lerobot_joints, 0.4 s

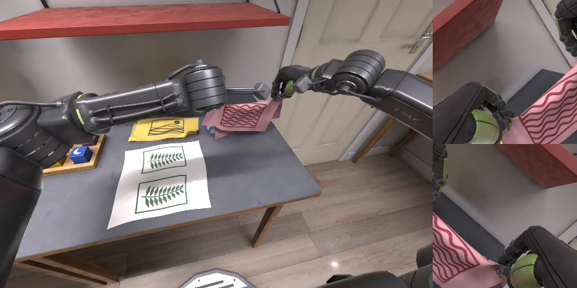R joints 85 75 -70 116 -118 53 -142, 535 -303 152, 39 8 -92, 90 17 40, 0, tips 15 43 123, 18 57 126, 5 54 126, -13 48 122, -28 50 109. L joints 95 6 -81 98 36 -84 77, 533 -113 152, 40 -10 -91, -89 22 -41, 0, tips 15 -48 121, 23 -58 126, 5 -59 124, -13 -53 121, -28 -55 109. Torso joints 276. Base. Head -12 45. Camera 101 -19 427, 69 -14 -71, -21 -98 0
{"right_j1.pos": 85.3, "right_j2.pos": 74.9, "right_j3.pos": -69.5, "right_j4.pos": 115.9, "right_j5.pos": -117.7, "right_j6.pos": 53.1, "right_j7.pos": -141.9, "right_grip.pos": 0, "right_thumb_x.pos": 15.1, "right_thumb_y.pos": 42.6, "right_thumb_z.pos": 123.1, "right_index_x.pos": 18.3, "right_index_y.pos": 57.5, "right_index_z.pos": 126.1, "right_middle_x.pos": 4.9, "right_middle_y.pos": 53.6, "right_middle_z.pos": 125.5, "right_ring_x.pos": -12.5, "right_ring_y.pos": 48.5, "right_ring_z.pos": 121.6, "right_little_x.pos": -28.1, "right_little_y.pos": 50.1, "right_little_z.pos": 109.5, "left_j1.pos": 94.8, "left_j2.pos": 6.4, "left_j3.pos": -81.2, "left_j4.pos": 97.8, "left_j5.pos": 36.4, "left_j6.pos": -84.0, "left_j7.pos": 76.8, "left_grip.pos": 0, "left_thumb_x.pos": 14.9, "left_thumb_y.pos": -48.3, "left_thumb_z.pos": 121.1, "left_index_x.pos": 23.0, "left_index_y.pos": -58.1, "left_index_z.pos": 125.7, "left_middle_x.pos": 4.5, "left_middle_y.pos": -58.8, "left_middle_z.pos": 124.4, "left_ring_x.pos": -12.7, "left_ring_y.pos": -52.9, "left_ring_z.pos": 121.1, "left_little_x.pos": -27.7, "left_little_y.pos": -55.0, "left_little_z.pos": 109.3, "t1.pos": 275.9, "forward.pos": 0.0, "left.pos": 0.0, "turn_left.pos": 0.0, "pan.pos": -11.9, "tilt.pos": 45.0}

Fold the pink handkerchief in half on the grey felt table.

{"right_j1.pos": 83.1, "right_j2.pos": 78.0, "right_j3.pos": -70.2, "right_j4.pos": 119.9, "right_j5.pos": -119.1, "right_j6.pos": 52.1, "right_j7.pos": -139.7, "right_grip.pos": 0, "right_thumb_x.pos": 19.1, "right_thumb_y.pos": 69.2, "right_thumb_z.pos": 110.0, "right_index_x.pos": 20.1, "right_index_y.pos": 38.6, "right_index_z.pos": 118.6, "right_middle_x.pos": 4.7, "right_middle_y.pos": 45.8, "right_middle_z.pos": 121.1, "right_ring_x.pos": -12.5, "right_ring_y.pos": 49.1, "right_ring_z.pos": 121.6, "right_little_x.pos": -28.0, "right_little_y.pos": 50.0, "right_little_z.pos": 109.5, "left_j1.pos": 92.7, "left_j2.pos": 6.6, "left_j3.pos": -82.3, "left_j4.pos": 101.8, "left_j5.pos": 35.1, "left_j6.pos": -86.5, "left_j7.pos": 79.6, "left_grip.pos": 0, "left_thumb_x.pos": 18.8, "left_thumb_y.pos": -68.1, "left_thumb_z.pos": 110.7, "left_index_x.pos": 20.1, "left_index_y.pos": -41.4, "left_index_z.pos": 118.5, "left_middle_x.pos": 4.8, "left_middle_y.pos": -52.0, "left_middle_z.pos": 121.4, "left_ring_x.pos": -12.7, "left_ring_y.pos": -52.9, "left_ring_z.pos": 121.1, "left_little_x.pos": -27.6, "left_little_y.pos": -55.0, "left_little_z.pos": 109.4, "t1.pos": 275.9, "forward.pos": 0.0, "left.pos": 0.0, "turn_left.pos": 0.0, "pan.pos": -11.9, "tilt.pos": 45.0}
